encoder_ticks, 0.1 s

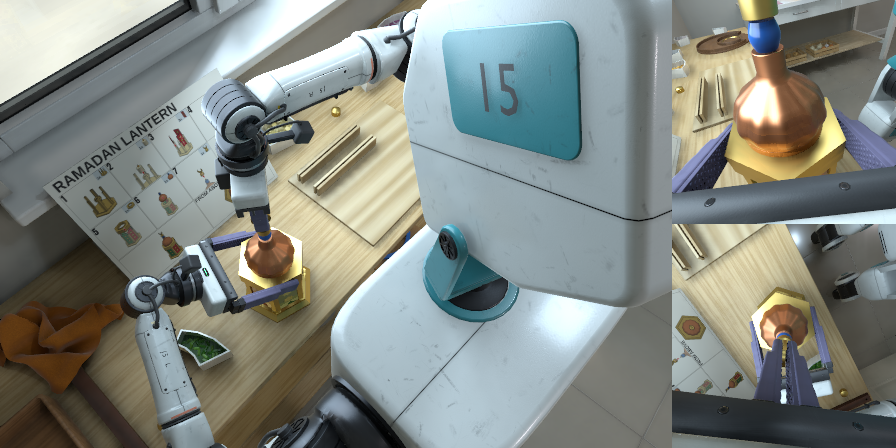R joints 104 4 -85 86 -76 96 -152, 403 53 289, 0 1 -100, -83 56 0, 6. L joints 22 25 -20 94 -85 90 -72, 401 45 133, -19 -89 -42, -98 21 0, 119. Torso joints 386. Base. Camera 18 248 978, 37 -35 -86, -69 -72 0
3235,2091,1078,3025,1184,3143,317,6,2297,2333,1826,3120,1083,3069,1230,119,386,0,0,2048

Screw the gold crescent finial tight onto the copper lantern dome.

3242,2092,1069,3024,1191,3136,377,0,2293,2332,1825,3116,1079,3069,1225,109,386,0,0,2048
